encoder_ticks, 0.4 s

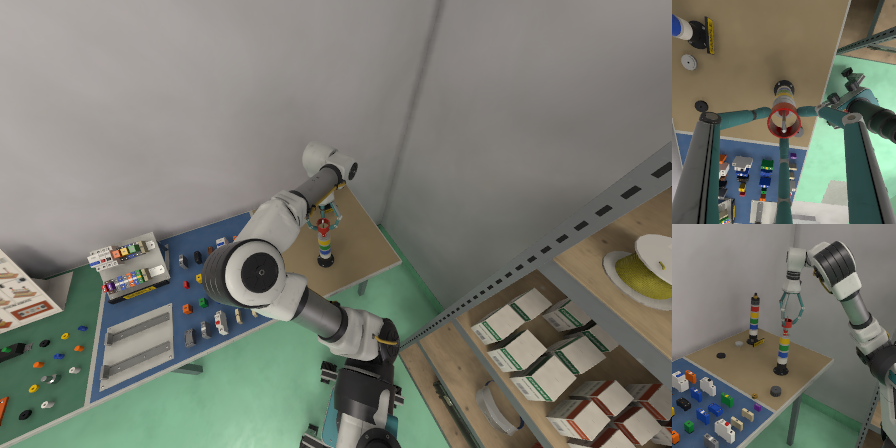R joints 150 -8 87 116 40 79 -34, 313 -543 282, 1 1 -100, -35 94 0, 45, tips 0 -29 199, 25 14 199, -25 15 199. Torso joints 233. Base. Head -74 53. Camera 131 -78 947, 17 -58 -80, -96 -28 0
3754,1953,3033,3366,2501,2945,1659,45,0,-29,199,25,14,199,-25,15,199,233,0,0,2048,1209,2650

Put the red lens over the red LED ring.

3733,1962,3071,3427,2547,2874,1631,30,0,-20,197,13,7,196,-12,8,196,233,0,0,2048,1209,2650
